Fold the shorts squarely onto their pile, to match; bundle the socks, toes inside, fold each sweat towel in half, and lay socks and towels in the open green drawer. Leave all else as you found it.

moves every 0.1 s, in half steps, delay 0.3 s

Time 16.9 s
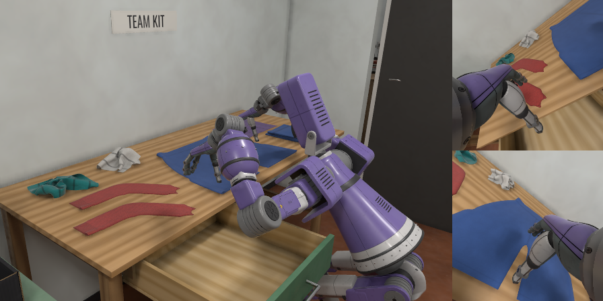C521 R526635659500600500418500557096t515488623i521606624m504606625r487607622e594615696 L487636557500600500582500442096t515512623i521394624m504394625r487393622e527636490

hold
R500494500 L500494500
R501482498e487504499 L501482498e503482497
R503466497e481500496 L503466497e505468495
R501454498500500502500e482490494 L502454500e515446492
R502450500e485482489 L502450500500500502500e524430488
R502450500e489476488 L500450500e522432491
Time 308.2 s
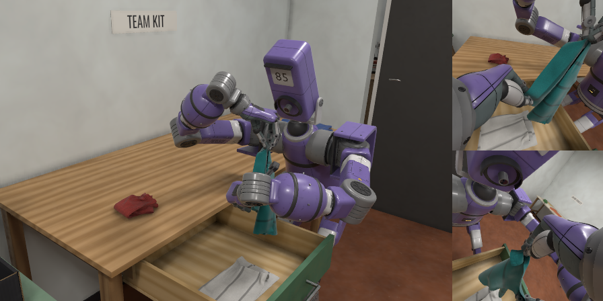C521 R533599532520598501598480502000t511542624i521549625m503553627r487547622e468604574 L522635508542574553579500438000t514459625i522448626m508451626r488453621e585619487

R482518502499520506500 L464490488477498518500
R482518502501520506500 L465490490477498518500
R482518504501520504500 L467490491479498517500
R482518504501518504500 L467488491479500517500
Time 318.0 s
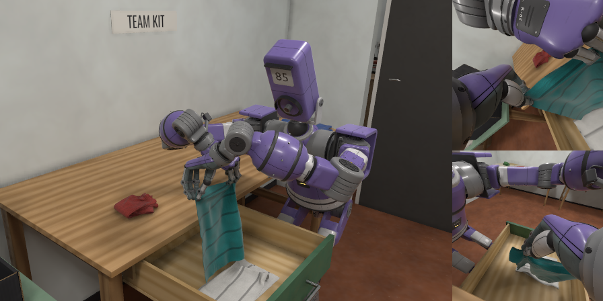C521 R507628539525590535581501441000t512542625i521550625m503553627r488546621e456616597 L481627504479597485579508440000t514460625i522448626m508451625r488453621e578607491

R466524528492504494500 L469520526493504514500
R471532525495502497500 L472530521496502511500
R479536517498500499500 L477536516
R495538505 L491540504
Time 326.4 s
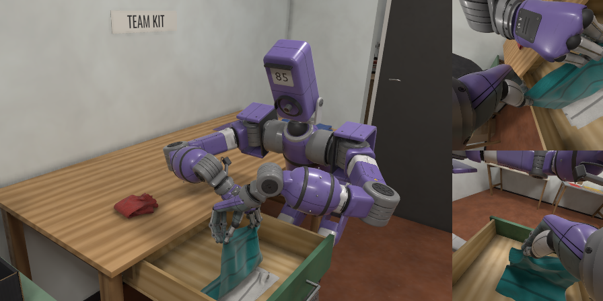C521 R525656524528592526579493439000t512542625i521550625m503553627r487547622e461631589 L501651489482595475581500441000t514460625i522448626m508451625r488453621e599620484

R461474527 L458474530
R461476527 L458476530499502502500
R462476529 L458474530
R462478529 L460476530497500503500
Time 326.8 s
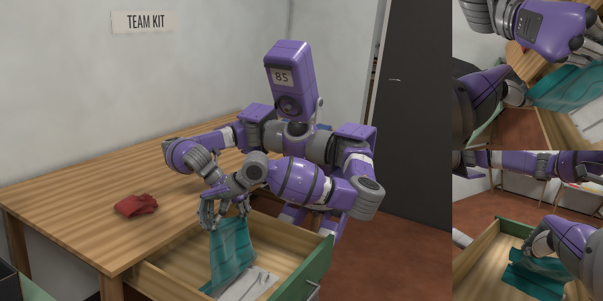C521 R517651530528592526579493439000t512542625i521550625m503553627r488547622e458629597 L493645496481595474581500441000t514460625i522448626m508451625r488453621e590617486

R469480524 L467480526
R477486516 L475486518
R489494507 L487492507
R497498503
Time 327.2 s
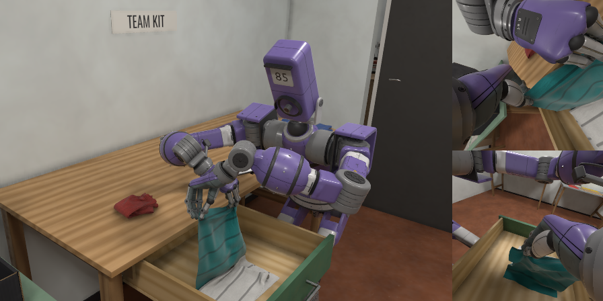C521 R509647536528592526579493439000t512542625i521550625m503553627r488547622e456627603 L484641502480594472581500441000t514460625i522448626m508451625r488453621e582614488

L500500500
hold
hold
hold
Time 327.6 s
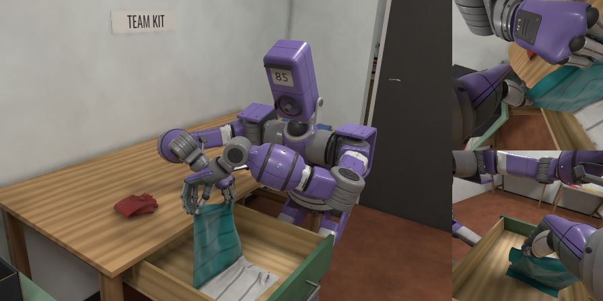C521 R508646537528592526579493439000t512542625i521550625m503553627r488547622e455627604 L483640503480594472581500441000t514460625i522448626m508451625r488453621e580613489

hold
hold
hold
hold
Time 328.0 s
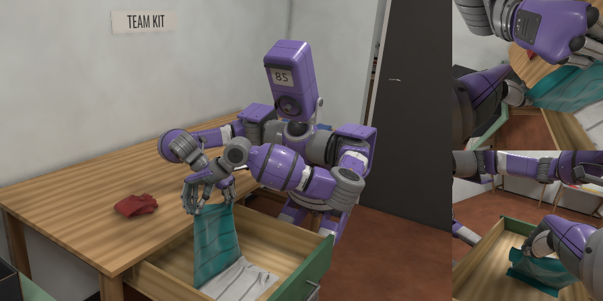C521 R508646537528592526579493439000t512542625i521550625m503553627r488547622e455627604 L483640503480594472581500441000t514460625i522448626m508451625r488453621e580613489

hold
hold
hold
hold
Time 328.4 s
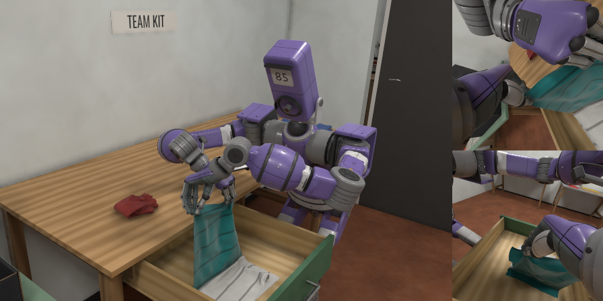C521 R508646537528592526579493439000t512542625i521550625m503553627r488547622e455627604 L483640503480594472581500441000t514460625i522448626m508451625r488453621e580613489

hold
R505508497 L505506497
R514516491e502500491 L513516493e517504494
R525524484 L522526487502500500500e526510490
R532528478499500502500 L527532482502500501500
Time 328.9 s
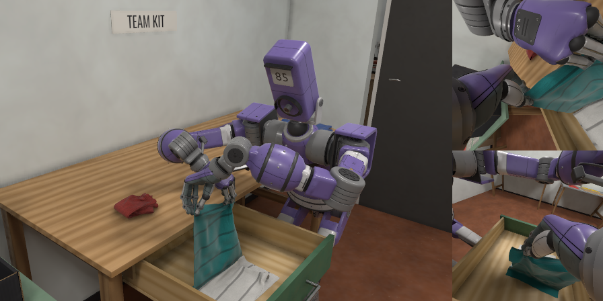C521 R508646537528592526579493439000t512542625i521550625m503553627r488547622e456627604 L483640503480594472581500441000t514460625i522448626m508451625r488453621e580614489

R534534478 L530536481502502501500
R534534478 L530534481502502501500
R534534478 L530534481
R533534476498500500500 L530536479502500501500
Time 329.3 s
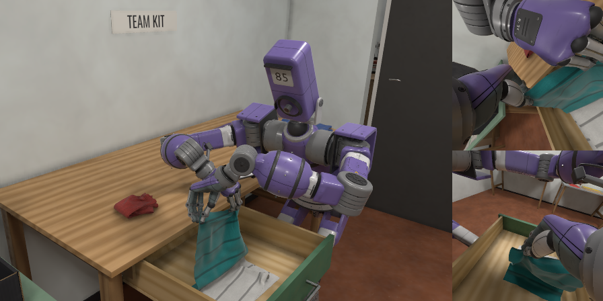C521 R514652533527593526579494439000t512542625i521550625m503553627r488547622e457629600 L488646500479594473580501441000t514460625i522448626m508451625r488453621e587617486

R533534476 L530536479
R533534476 L530536479
R531534476498500500500e513510475 L530536479502500500500
R532534478 L530536477501500498500
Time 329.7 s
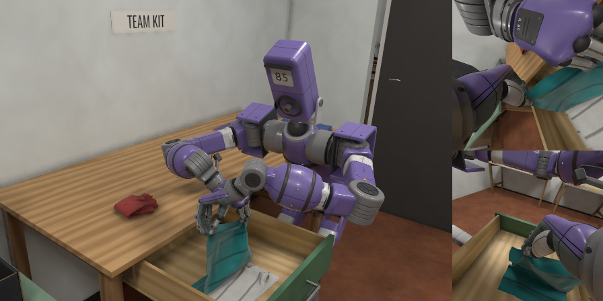C521 R521659528527593525579494439000t512542625i521550625m503553627r488547622e459633594 L494654495478594475580503440000t514460625i522448626m508451625r488453621e594623485

R532532478 L530534479
R533536476499500502500 L532534478500500498500
R533534476 L531534476500500498500
R533534476 L531534476499500496500
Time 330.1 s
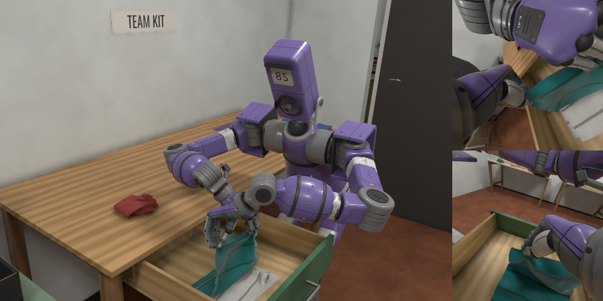C521 R528666523527593525579493439000t512542625i521550625m503553627r487547622e462636589 L501661491479595476580502440000t514460625i522448626m508451625r488453621e601627484

R532534478 L531536476e529508500
R530532479498500500500 L531534476500498498500
R525526482 L525526482
R517520486 L518520488
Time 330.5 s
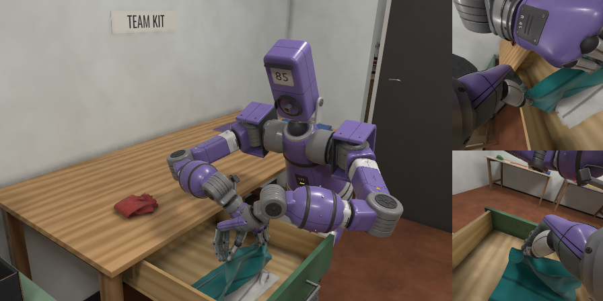C521 R535674518526593524579494439000t512542625i521550625m503553627r487547622e466640582 L508669486481595475580501440000t514460625i522448626m508451625r488453621e608630484

R509510494 L509510494500500498500
R503504497 L503504497
R500500500 L500500500
hold
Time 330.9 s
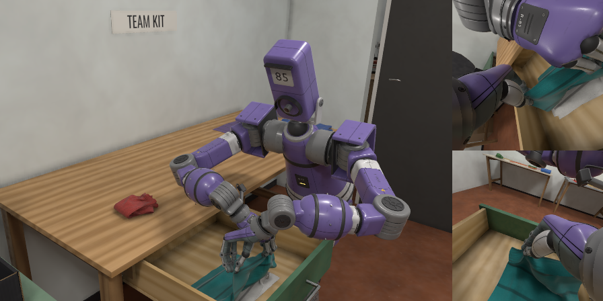C521 R539678515526594524579494440000t512542625i521550625m503553627r487547622e469642579 L512673483482595475581500441000t514460625i522448626m508451625r488453621e611631485

hold
hold
R495502503 L493502506500498498500
R490506509498502500500 L486506509497498495500
R483510514496502499500 L477512516494498491500
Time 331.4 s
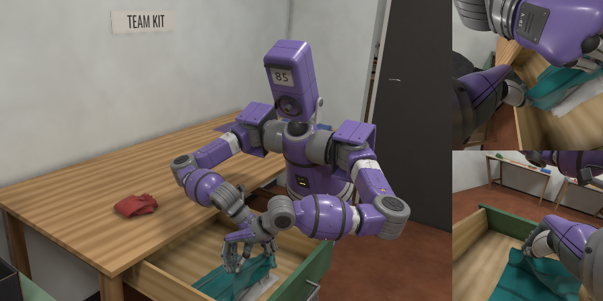C521 R539678515526594524579494440000t512542625i521550625m503553627r487547622e469642579 L512673483482595475581500441000t514460625i522448626m508451625r488453621e611631485

R477514518e484502530 L472516519493496489500
R475516518496500499500 L468520522493494487500
R475516518496502499500 L468522522492494485500
R477518518496502499500 L470520521493496487500
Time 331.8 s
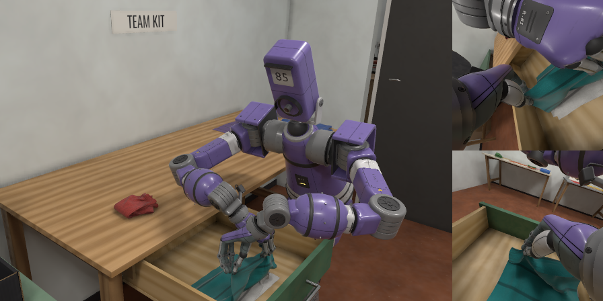C521 R535680517526594522579492439000t512542625i521550625m503553627r487547622e467643584 L508675486488595472582493443000t514460625i522448626m508451625r488453621e605631485

R475518518 L470520521493496487500
R477518518496500501500 L472522521493496487500
R477518518 L472524521493496487500t505463481
R477520516498500500500 L472524521493496489500
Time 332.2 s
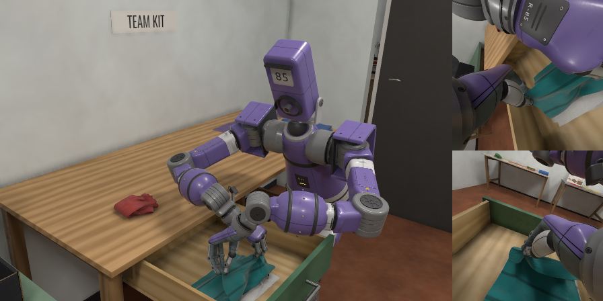C521 R531683521527595519578490438000t512542625i521550625m503553627r487547622e464644590 L502679489497594467582484446000t514459625i522448626m508451626r488453621e594630486

R479520515498500500500 L472526521493496487500e450494516
R479520515 L472526519493496487500
R479520517498500500500 L473524518493496489500
R482518512 L479522515494498491500
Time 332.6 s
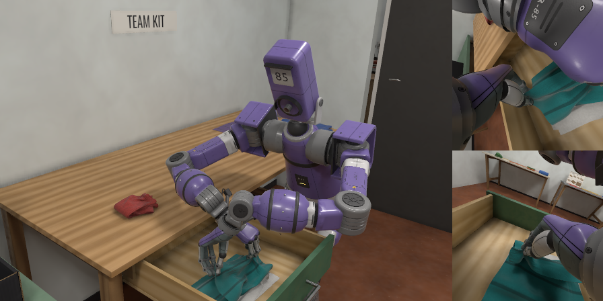C521 R526687524526595517578489439000t512542625i521550625m503553627r487547622e463646596 L497684494507593463582474449000t514459625i522448626m508451626r488453621e583630489

R490514509498500500500 L486516511496498493500
R495508505 L493508506
R499502502
hold
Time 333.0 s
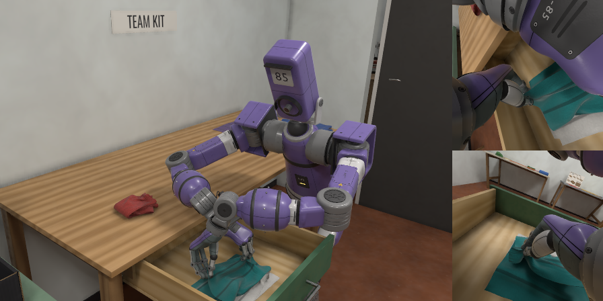C521 R522691527526595515578489439000t512542625i521550625m503553627r487547622e462647600 L492689497515590459581465453000t515459625i522448626m508451626r488453621e575630493

hold
hold
R497500503 L497502503
R489500507498500500500 L491504506501502498500
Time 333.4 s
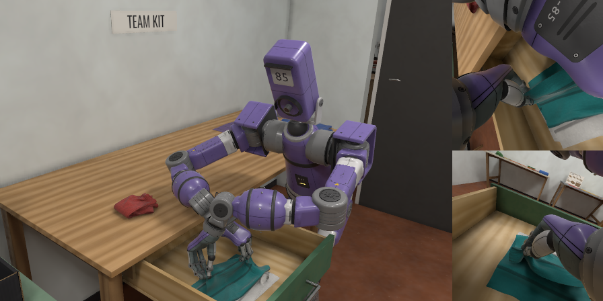C521 R522692527526595515578488439000t512542625i521550625m503553627r487547622e462647601 L492689497516590459581464453000t515459625i522448626m508451626r488453621e574630493

R485500514496500501500 L484506512503504495500
R481502517497502503500 L481506515503504495500
R479504517497502503500 L479510515503506495500
R481506517497500503500 L481514515505506495500
R487508513495498503500e494492520 L484520512505506495500
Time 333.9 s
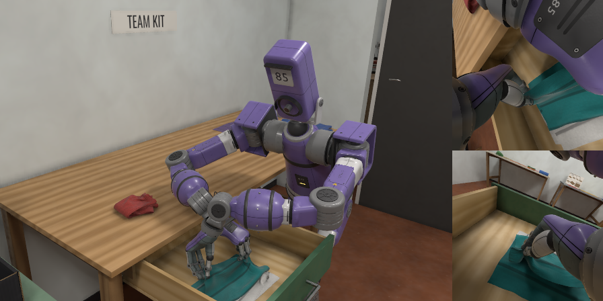C521 R520692529525596513578488439000t512542625i521550625m503553627r487547622e461647605 L489690499517590460579463451000t515459625i522448626m508451626r488453621e571631495

R490510509493500506500 L488522509505506495500
R497516503491500506500 L493526506505506495500
R502524501491500506500 L496528501505504497500
R506522499493500506500 L498524499503502497500
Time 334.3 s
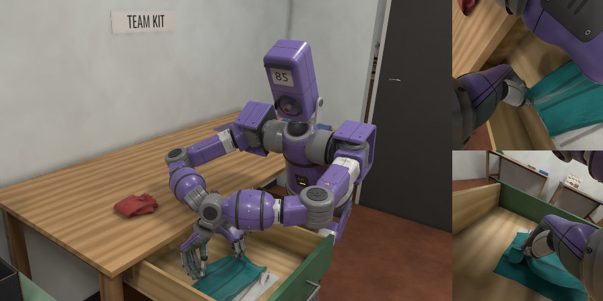C521 R516693532523597510579488439000t512542625i521550625m503553627r487547622e460645609 L486694502519591462576462447000t514459625i522448626m508450626r488453621e565633499

R504514499495500503500 L500516500
R503506497 L500508500
L500502500
hold
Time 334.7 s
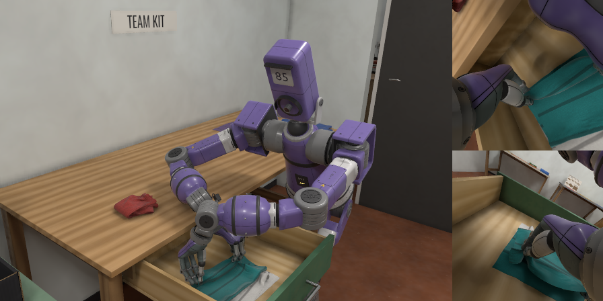C521 R516697532519598505579488440000t512542624i521550625m503553627r487547622e460647610 L485699502521591465573462444000t514459625i522448626m508450626r488453621e564635501

hold
hold
Rt507533483i498482491m502487493r500501500 Lt505465483i497521490m497511494r500499500
Rt505517492i499495496m501497496r499508500 Lt503481491i499507497m497502497r499492501
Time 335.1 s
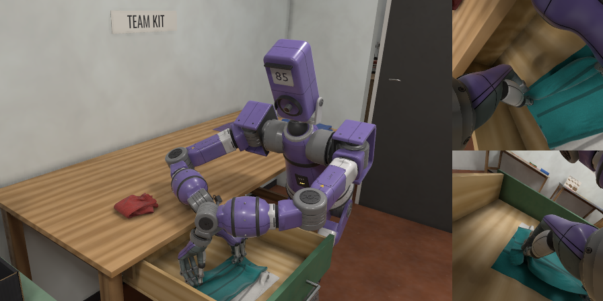C521 R517698532519598504579487440000t512542624i521550625m503553627r487547622e460647610 L485699502521591464573462444000t514459625i522448626m508450626r488453621e564636501

Rt503493499i500512501m500511500r499518501 Lt501504498i499492499m497488499r500487501
Rt503480501i499520501m499515499r500520501 Lt501516499i499485500m498484500r500484500
Rt504477501i500519500m500516499r501512500 Lt501519500i499483500m499486499
Rt501485500m500509499r501508499 Lt500514501i500489500m499490500r500491499
Ri500504499r500505499 Lt500505500i500496499r500494500
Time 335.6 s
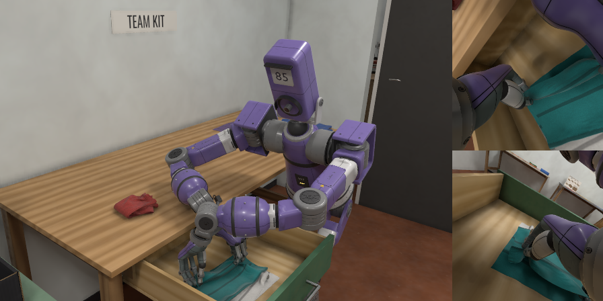C521 R517698532519598504579487440010t514536624i521560626m504562626r487563623e460647610 L485699502521591464573462444006t515462624i521441626m505440625r487441622e564636501

Rt499500500 Li500500499
Rt500501500i500499500
hold
hold
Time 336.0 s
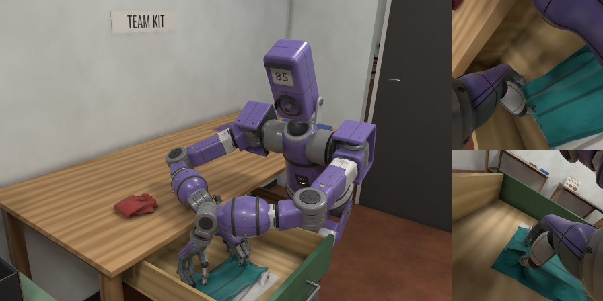C521 R517698532519598504579487440033t515523624i521571625m504571625r487572622e460647610 L485699502521591464573462444030t516476624i521431625m504431625r487431622e564636501

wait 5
R499498502 L498498500
R497492503 L495490503502502501500
R497482503500500502500 L489478507
R495470503 L486466509505502503500
R495460505501500504500 L487458507507500504500
R496458507499500506500 L494456499514498507500
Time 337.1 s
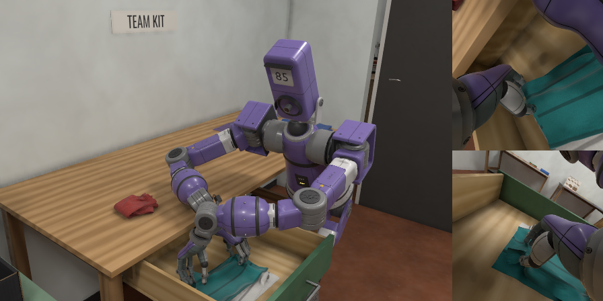C521 R516696532518598504579488440033t515523624i521571625m504571625r487572622e460646611 L484697503520592465573463443030t516476624i521431625m504431625r487431622e563635502

R497456507498502509500 L499452494516496509500e514480482
R499456506498502511500 L500452492518496508500e517482484
R500454508499502513500 L500452492518496508500
R499456506496502511500 L501454487518496508500
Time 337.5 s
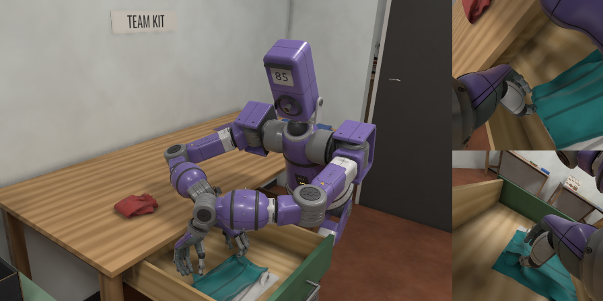C521 R515689533515599503579490440033t515523624i521571625m504571625r487572622e458642612 L482690504516595472575470441030t516476624i521431625m504431625r487431622e564632500

R502458508498502511500 L503454485516496507500
R504458507498502511500e492472494 L505454485516496507500
R503460505498500511500e492472494 L505458485516496507500
R503468503499500506500 L505468487512496506500
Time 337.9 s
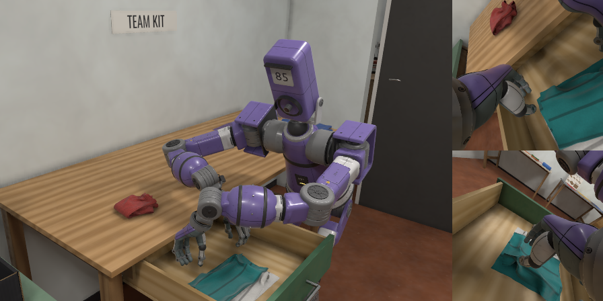C521 R515679535507600501579496439033t515523624i521571625m504571625r487572622e457637612 L482680502511598485578482440030t516476624i521431625m504431625r487431622e567629497

R503480503499500504500 L504478491507498503500
R502492501 L503490495
hold
L500500500
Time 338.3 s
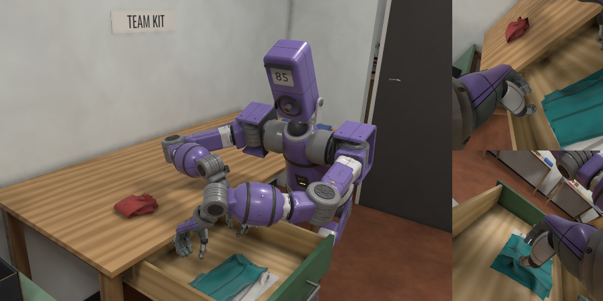C521 R515672536500600500579500438033t515523624i521571625m504571625r487572622e456633610 L483672500507600494580491441030t516476624i521431625m504431625r487431622e569628496

hold
R500492500t500495500i500506500m500505500r500505500 L500494500500498502500t499505500i500495500m500495500r500494500
R500476498500498500500t500491500i500510500m500509500r500509500 L500478500503496503500t499511500i500489500m500489500r500489500
R499456494500494500500 L501458498503494505500r500490500
